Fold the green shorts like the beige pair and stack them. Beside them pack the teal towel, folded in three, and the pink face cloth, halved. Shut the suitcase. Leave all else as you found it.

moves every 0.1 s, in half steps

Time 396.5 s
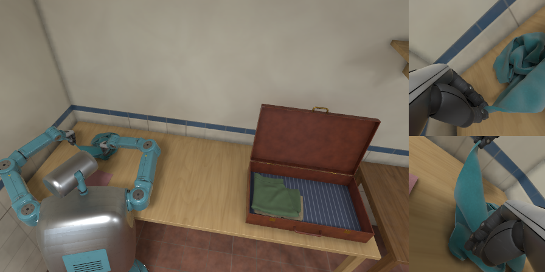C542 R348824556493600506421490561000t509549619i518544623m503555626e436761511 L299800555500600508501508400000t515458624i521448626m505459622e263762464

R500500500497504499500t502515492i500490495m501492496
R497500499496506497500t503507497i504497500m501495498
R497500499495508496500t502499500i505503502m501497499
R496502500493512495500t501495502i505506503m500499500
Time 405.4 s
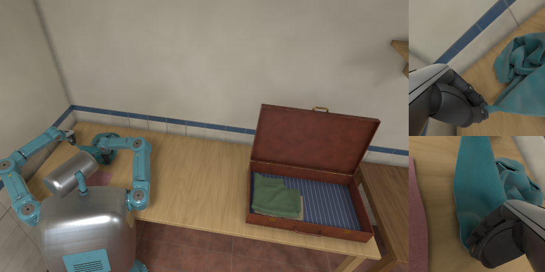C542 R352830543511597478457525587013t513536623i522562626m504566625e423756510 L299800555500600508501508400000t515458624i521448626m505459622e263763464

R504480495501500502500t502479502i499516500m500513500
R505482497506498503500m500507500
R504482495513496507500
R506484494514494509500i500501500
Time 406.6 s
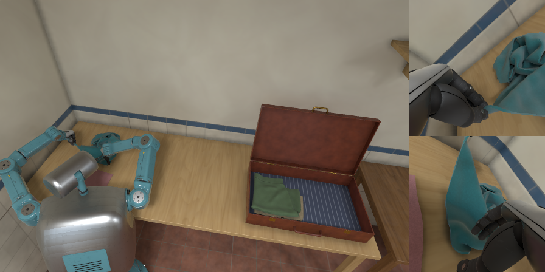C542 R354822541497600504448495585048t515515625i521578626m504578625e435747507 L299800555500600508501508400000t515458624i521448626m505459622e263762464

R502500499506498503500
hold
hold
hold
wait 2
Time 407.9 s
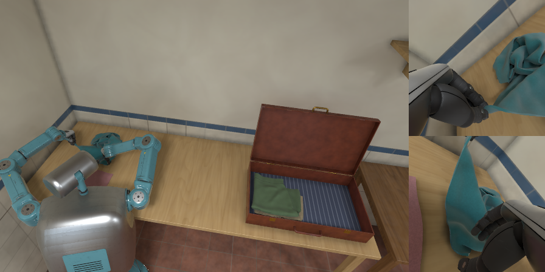C542 R354822542495600508446491583041t515520624i521575625m504577625e437748508 L299800555500600508501508400000t515458624i521448626m505459622e263762464

R495514507503494501500t500498500i500501500m500498500
R495516507504494503500
R495518507504492503500i500501500
R495518507504492503500
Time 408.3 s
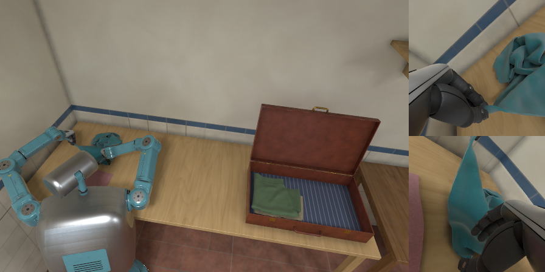C542 R353825543493599509443488581042t515519624i521576625m504575625e437752509 L299800555500600508501508400000t515458624i521448626m505459622e263762464

R497516506503494501500
R497518506501496502500
R496518505501498502500
R497518504
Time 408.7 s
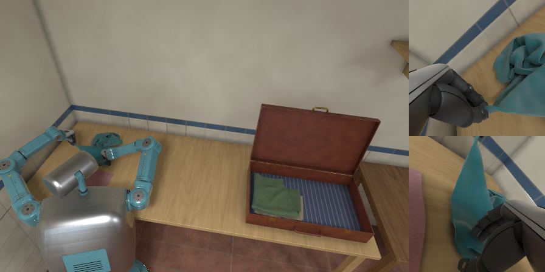C542 R352829544492599511439487578042t515518624i521575625m504575625e437755510 L299800555500600508501508400000t515458624i521448626m505459622e263762464

R497518504
R497514504
R498510501
R500508500
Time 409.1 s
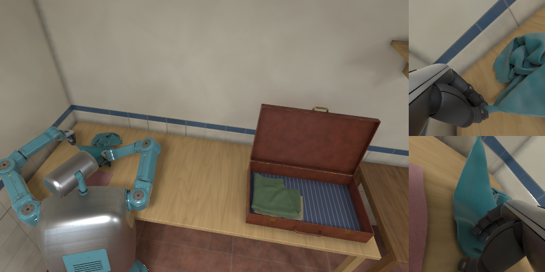C542 R351833545492599511439486578042t515518624i521575625m504575625e436757510 L299800555500600508501508400000t515458624i521448626m505459622e263762464

hold
Rm500501501
Rt500500501
hold
Rm501500500
Rt500499500
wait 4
Rm499501500
hold
hold
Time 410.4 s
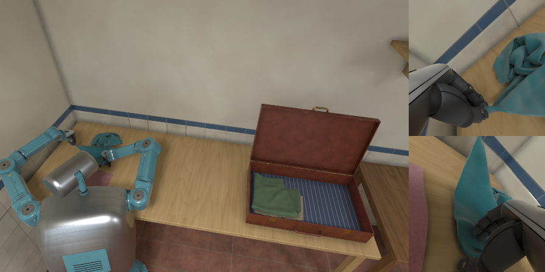C542 R351833545491599511439486578042t515518624i521575625m504576625e436757510 L299800555500600508501508400000t515458624i521448626m505459622e263762464

hold
hold
hold
hold
Rt499499500
hold
hold
Rm501500500
hold
hold
hold
Rt500499500
hold
Rm499500500
hold
hold
hold
hold
Rm500499500
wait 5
Rm501500501
hold
Rt500498501
hold
Rm500501500
hold
Rt500501500i500499500m500498499
R500506500t500506500i500495500m499494500
hold
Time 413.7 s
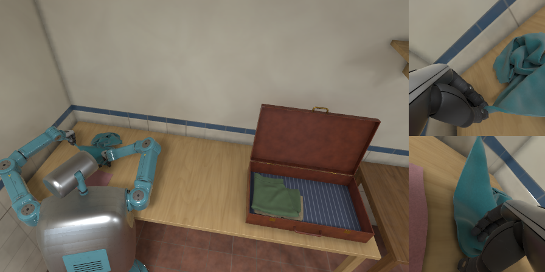C542 R351833545491599511439486578041t515519625i521575625m505574625e436757510 L299800555500600508501508400000t515458624i521448626m505459622e263762464

Rt500507500i500495500m500495500
Rt500506499i500495500m500494499
Rt500507499i500495500m500494499
Ri500495500m500494500
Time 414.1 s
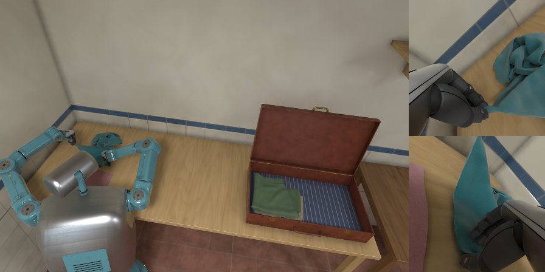C542 R351833545492599511439486578026t515526624i521567625m504566625e436757510 L299800555500600508501508400000t515458624i521448626m505459622e263763464

R501504502t500504500i500495500m500495500
Rt500503500i500495500m500495500
Rt500503500i500495500m500495500
Rt500504500i500494500m500495500
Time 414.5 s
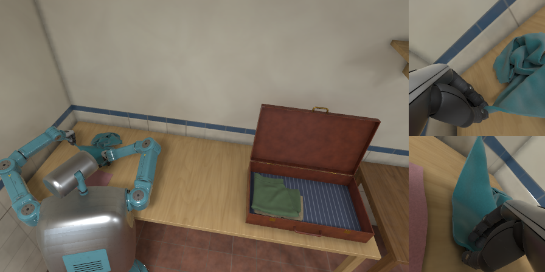C542 R351833545491599511439486578017t515530624i521562626m504562625e436757510 L299800555500600508501508400000t515458624i521448626m505459622e263762464

Rt500504500i500494500m500495500
Rt500504500i500494500m500495500
Rt500504500i500494500m500495500
Rt500505500i500493500m500494500
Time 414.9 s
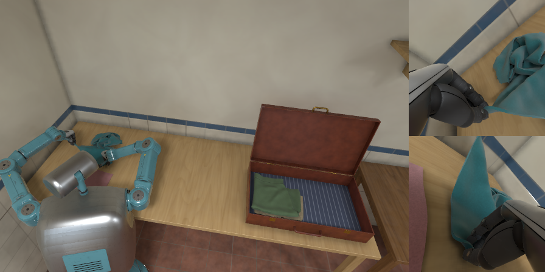C542 R351833545491599511439486578008t515534625i521555626m504557626e436757510 L299800555500600508501508400000t515458624i521448626m505459622e263762464

Rt500506500i500493499m500499500
Rt500507499i500493498
Rt501512496i499490497m501494498
Rt503525490i498482492m501489496
Rt505535483i497475488m501486494
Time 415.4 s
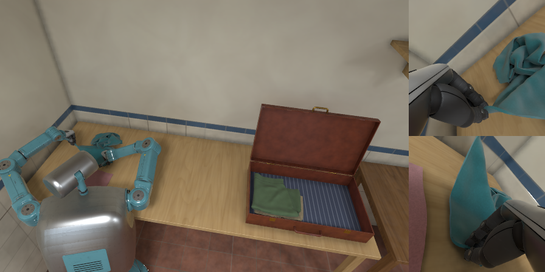C542 R351833546491599512439486578002t513535625i520550626m504554626e436757510 L299800555500600508501508400000t515458624i521448626m505459622e263762464

Rt506536482i497476487m501486493
Rt507536483
R500506500i497477488
hold
R497506499
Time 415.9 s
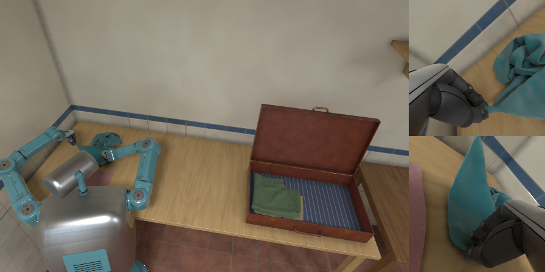C542 R351833546491599511439486578000t513536625i522550625m507553625e436757510 L299800555500600508501508400000t515458624i521448626m505459622e263762464

hold
hold
R498506501
hold
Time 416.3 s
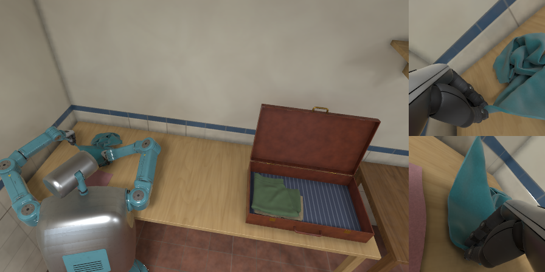C542 R351833546491599511439486578000t513536625i522550625m507552625e435757510 L299800555500600508501508400000t515458624i521448626m505459622e263762464

hold
R498504501
hold
R498506501
hold
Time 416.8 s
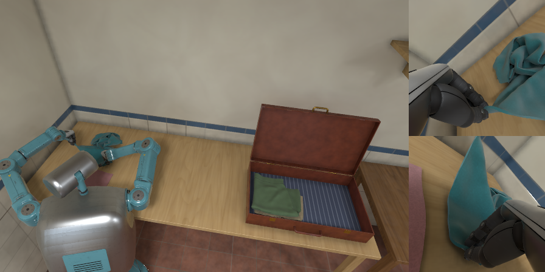C542 R350833546491599511439486578000t513536625i522550625m507552625e435757510 L299800555500600508501508400000t515458624i521448626m505459622e263762464

R499504503
hold
hold
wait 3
R502498499
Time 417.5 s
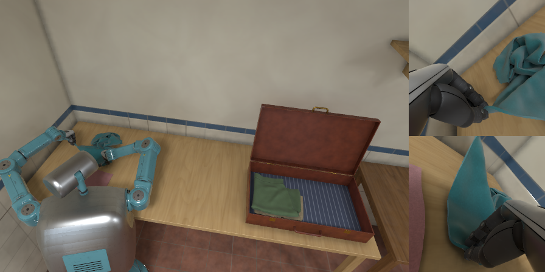C542 R350833546491599511439486578000t513536625i522550625m507552625e435757510 L299800555500600508501508400000t515458624i521448626m505459622e263762464

R504490500500502500500 L500498500502498499500
R505478502500506500500
R507468501500508500500 L502496499500498500500
R509460500500510500500 L504494498
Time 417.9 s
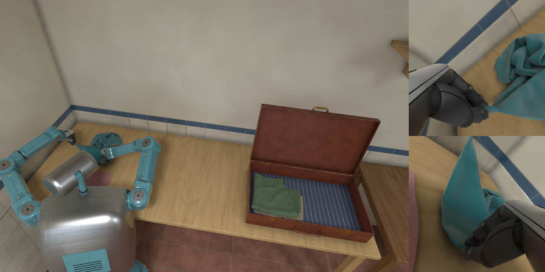C542 R352827546492599512443486581000t513536625i522549625m508553625e436755510 L299800555500600509503509400000t515458624i521448626m505459622e263762464

R512454501500512500500e505462488 L504492498500498500500
R514452501500512500500 L504492498502498499500
R515452503503512501500 L504492498503498501500
R517454507503512501500 L504492498503498501500
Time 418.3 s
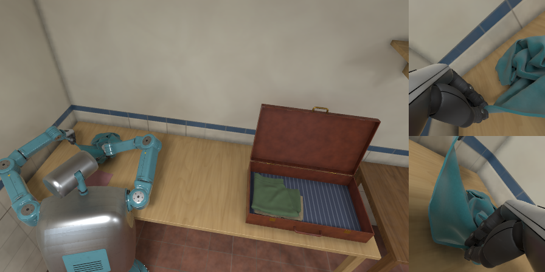C542 R354818547492599513450485585000t513536625i522549625m508553625e438748507 L299798555500600510504510401000t515458624i521448626m505459622e263761464

R517454507503510501500 L505490497503498501500
R518454509503510501500m497489494 L504488495
R519454510503512501500 L505488497502498499500
R519454510502512499500 L505488497504498498500
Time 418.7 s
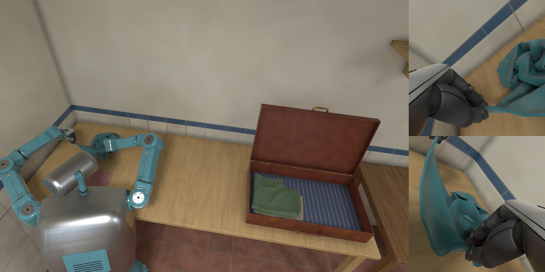C542 R358809549493598516457483589000t512536625i522549625m504553625e441743505 L301796554499599511505511401000t515458624i521448626m505459622e263760464

R519454510500512500500m501488494 L505488497504500500500
R519454510501512502500 L505486497503500501500
R519454510503512501500 L507484496503498501500
R518454509503512501500 L507482496
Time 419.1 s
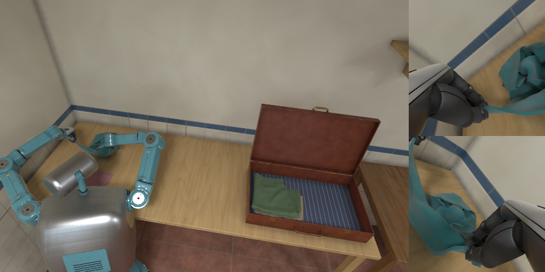C542 R362799551493598517465481592000t512536625i521549625m505553626e444738502 L302793554499599514506514401000t515458624i521448626m505459622e262759463

R518454509503512501500 L504482495503498501500
R517454507505510502500 L506480494507498501500
R515454508507510501500e507474483 L508476494509498500500
R514452506510510502500 L508470494512498501500
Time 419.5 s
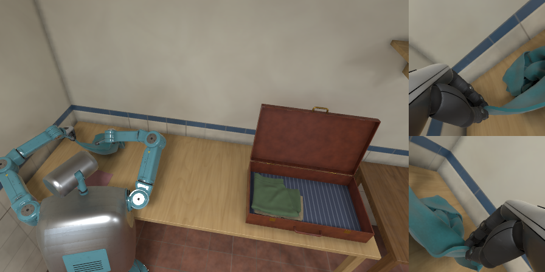C542 R366787553494597522474477594000t511536625i521549625m505553626e446734499 L303787553499598519507519402000t515458624i521448626m505459622e262758462

R514452506510508502500 L508466494512498501500
R514454506510508502500 L509462495510498502500
R515454508508510502500 L511460494510498502500e501478493
R514454506507510501500 L510456493512498501500
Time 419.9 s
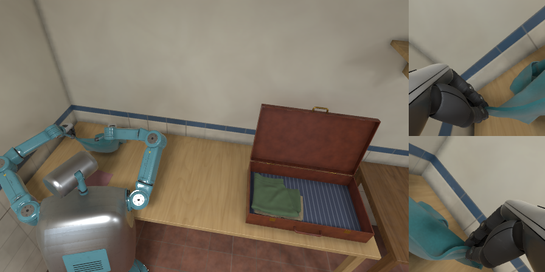C542 R370777555494596529480470593000t511536624i521549625m505553626e447730496 L305779552497596527508527404000t515458624i521448626m505459622e262755461

R514452506509508500500 L509452491512498501500
R514452506510508502500 L509450491512498501500
R514452506508510502500 L509450491510498502500
R512458505507508501500 L508452494510498502500
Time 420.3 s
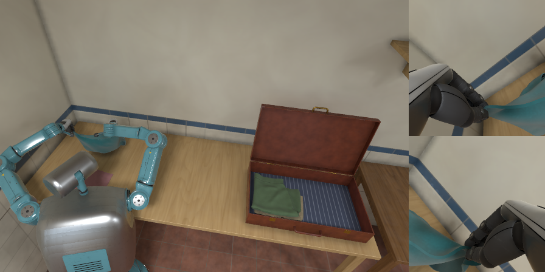C542 R373767556495593535486464592000t511537624i521548625m505553626e448727493 L307768550496594535510535407000t515458624i521448626m505459622e262751459

R507466505507506501500t508535483 L508458494507498501500
R506474503505504502500 L506468494504498500500
R505480502503504501500e499488489 L505478497504500500500
L504488498
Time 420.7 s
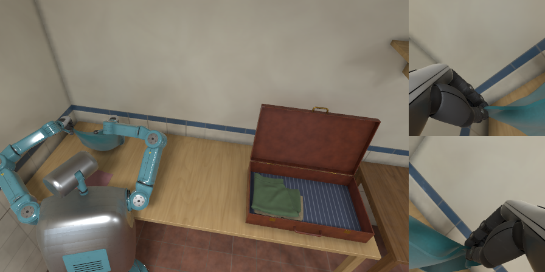C542 R374762557496592538489461592000t511537624i521548625m505553626e449724491 L309762549496592539510539408000t515458624i521448626m505459622e263749459

hold
hold
hold
hold
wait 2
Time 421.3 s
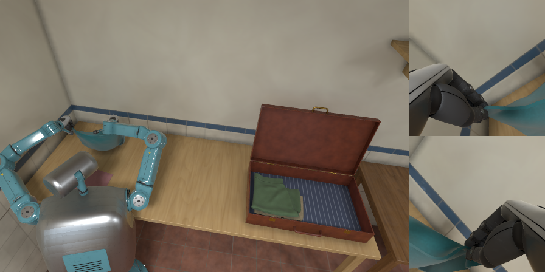C542 R374762557496592538489462592000t511537624i522548625m505553626e448724491 L308762549496592539510539408000t515458624i521448626m505459622e263748459

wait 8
R501492502503500501500 L498492501503498501500
R502484504e505506504 L499484503
R502474504505500502500e506510508 L499474503504500500500
R503468505507500501500e506506503 L500468504507500501500
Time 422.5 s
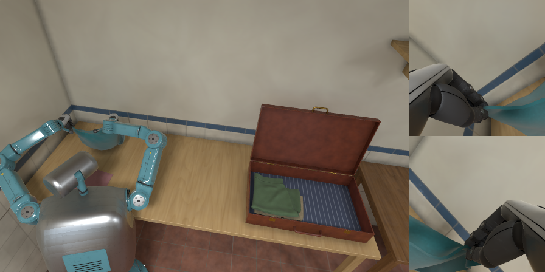C542 R374759558495591540490459591000t511537624i522548625m505553626e449725492 L308759550495591540510541409000t515458624i521448626m505459622e263747459

R503460505509498500500 L497460504507500501500
R503452505510498502500 L497454504510498502500e506480494
R503450505510500502500 L497450504510498502500
R505450504510500502500e503498496 L500450504510500502500
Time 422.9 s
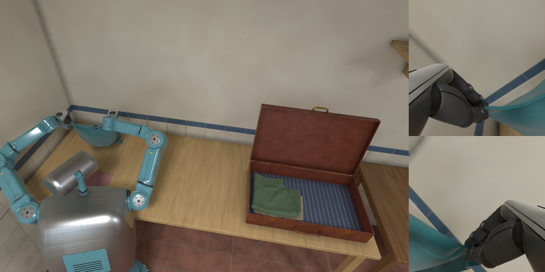C542 R375749559494588546490453588000t511537624i522548625m505553626e450724490 L308749551494588546511547412000t515458624i521448626m505459622e265744458

R503452505510498502500e504504503 L500450504510500502500
R504452507510498502500e503502501 L500452504510498502500
R504450507510500502500 L499450503512498501500
R503450505510500502500 L498450501510500502500
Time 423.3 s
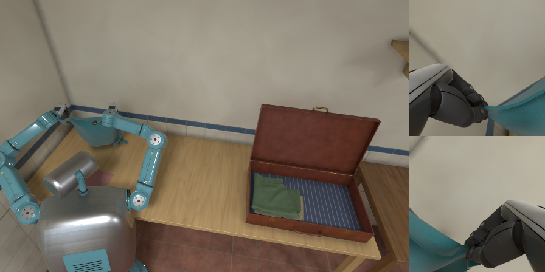C542 R376738561493585552489447584000t511537624i522548625m505553626e450724490 L308738552493585552511553416000t515458624i521448626m505459622e267740458

R502450504510498502500 L498450501510500502500
R502450504512498501500e497498499 L501450502510498502500
R503450505510500502500e497504506 L501450502510498502500
R503452505510500502500 L501450502510498502500
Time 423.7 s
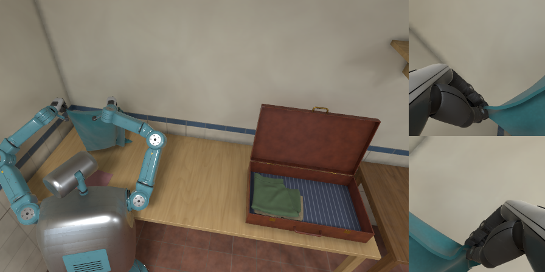C542 R376727562492581558489441580000t511537624i522548625m505553626e449723490 L308727553492581558511559420000t515458624i521448626m505459622e269737458

R502450504510498502500 L500450500512498501500
R502450504512498501500 L502452499512498501500
R503452505510498502500 L500452500510498502500
R502450504510498502500 L500450500510500502500e515476494
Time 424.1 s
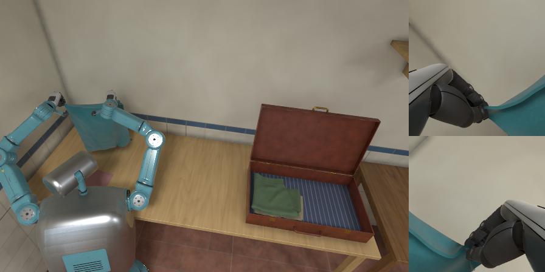C542 R376718563491577563489436576000t511537624i522548625m505553626e448722489 L308718553490577563512564424000t515458624i521448626m505459622e272734458

R502450504510498502500 L502450499510500502500e515478494
R502450504510498502500e491498500 L499452498510498502500
R499456503510498502500e490504507 L500458500510498502500
R502466504507500501500 L500462500508498502500
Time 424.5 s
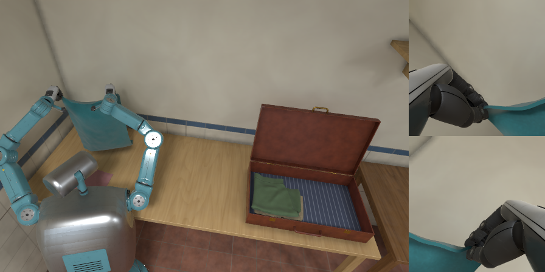C542 R377707564489572568488431571000t511537624i522548625m505553626e446721489 L308707553489572568511569429000t515458624i521448626m505459622e275730457

R501474502507500501500 L500472500505500502500
R500480500 L500480500504500500500
R500490500 L502490499
hold
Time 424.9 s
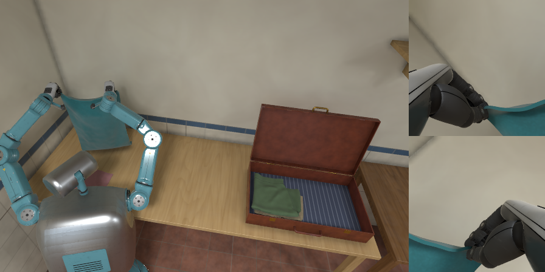C542 R377702564488570571489428569000t510537624i522548625m505553626e445720488 L308702553488570571511572431000t515458624i521448626m505460622e276728457

hold
hold
hold
hold
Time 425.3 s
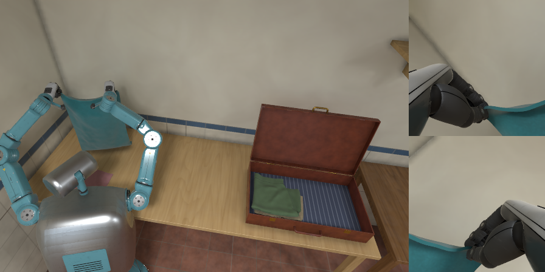C542 R377702564488570571489428569000t510538624i522548625m505553626e445720488 L308702553488570571511572431000t515458624i521448626m505460622e276728457

hold
hold
hold
hold
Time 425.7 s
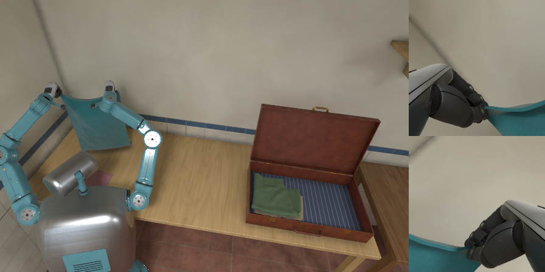C542 R377702564488570571489428569000t510538624i522548625m505553626e445720488 L308702553488570571511572431000t515458624i521448626m505460622e276729457

hold
hold
hold
hold
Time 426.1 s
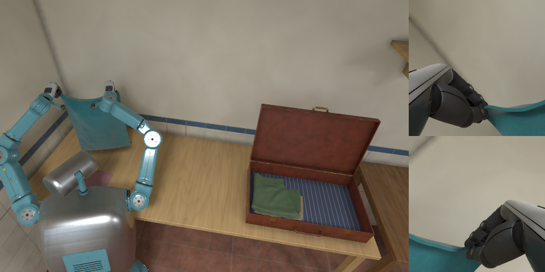C542 R377702564488570571489428569000t510538624i522548625m505553626e445720488 L308702553488570571511572431000t515458624i521448626m505460622e276729457

hold
hold
hold
hold
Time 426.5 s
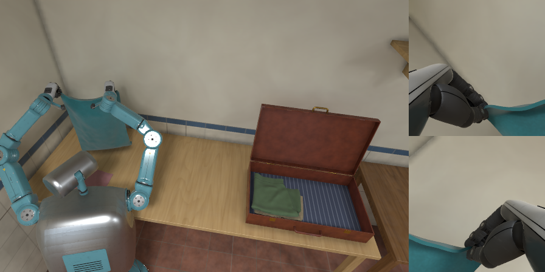C542 R377702564488570571489428569000t510538624i522548625m505553626e445720488 L308702553488570571511572431000t515458624i521448626m505460622e276729457

hold
hold
hold
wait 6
R500492500 L500492500
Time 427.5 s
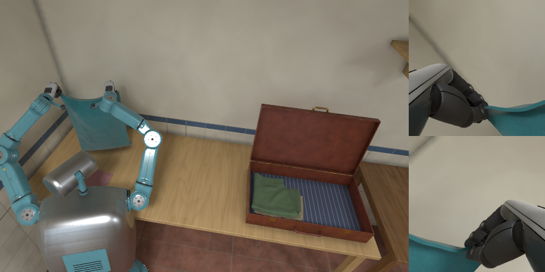C542 R377702564488570571489428569000t510538624i522548625m505553626e445720488 L308702553488570571511572431000t515458624i521448626m505460622e276729457

R502482499503500501500 L499482498503500501500
R501472497505500502500 L501472497505500502500
R500466496507500501500 L500466496507500501500
R500456496507500501500 L500458496507500501500
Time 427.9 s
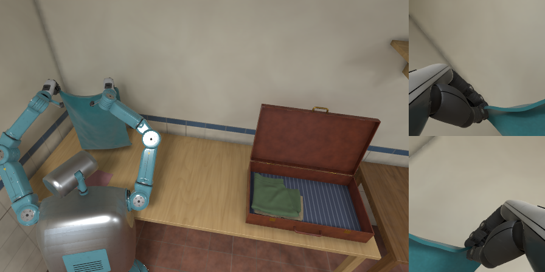C542 R377697564488567573489426567000t510538624i522548625m505553626e444719487 L308696553488567573511574434000t515458624i521448626m505460622e278727457

R502450495507500501500 L502452495507500501500
R502448495510500502500 L503448494510500502500
R502448495510500502500 L502446495510500502500
R500448496510500502500 L501448497510500502500
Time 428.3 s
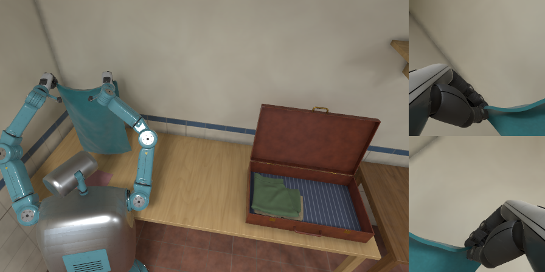C542 R377684563487562577490422561000t510538624i522548625m505553626e440717485 L308684552488562577510578439000t515458624i521448626m505460622e283724457

R500448496510500502500 L501448497510500502500
R502446495510500502500 L502446495510500502500
R502448495510500502500m500487493 L502448495510500502500e530476493
R500454496510500502500 L500454496508498502500
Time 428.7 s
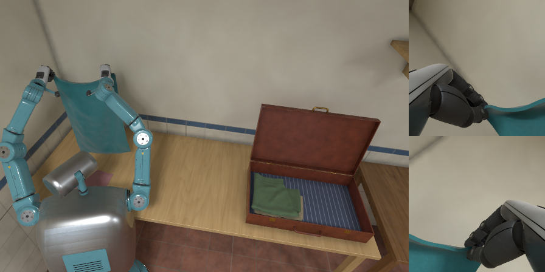C542 R377673562487557581491418556000t510538624i522548625m506553626e435714483 L308673551487557581509582444000t515458624i521448626m505460622e289719456

R501462497507500501500 L501462497507498501500
R501470497504500500500 L502470499505500502500
R502480499504500500500 L501480497505500502500
R500490500 L501488497
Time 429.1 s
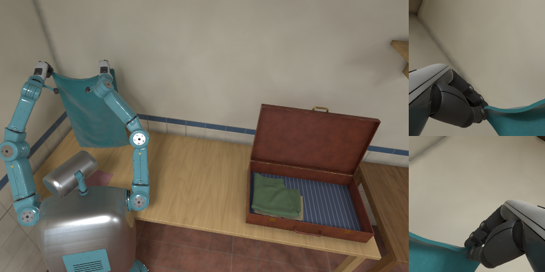C542 R378667562486554583491416553000t510538624i522548625m507553626e431713481 L309667550486554583509584447000t515458624i521448626m505460622e294717456

R500496500
hold
L500500500
hold
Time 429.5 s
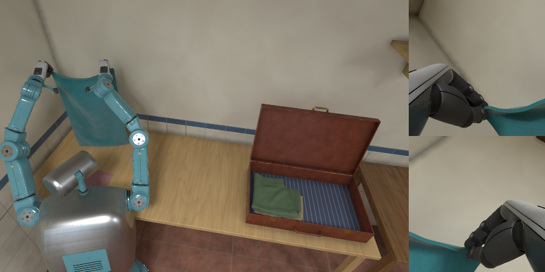C542 R377667562486554583491416553000t510538624i522548625m507553626e431713481 L308667550486554583509584447000t515458624i521448626m505460622e294717456

hold
B500498499
B499492495
B496482487
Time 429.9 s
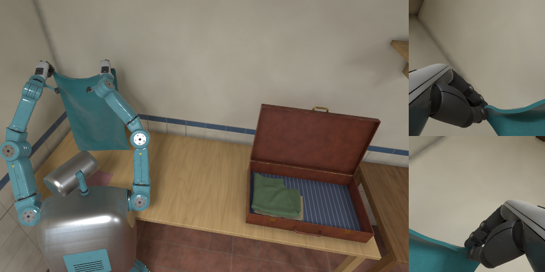C542 R381667562488554583491416553000t510538624i522548625m507553626e433713481 L311667551487554583508584447000t515458624i521448626m505460622e296717456

B494470478
B491459471
B489450466
B488444461
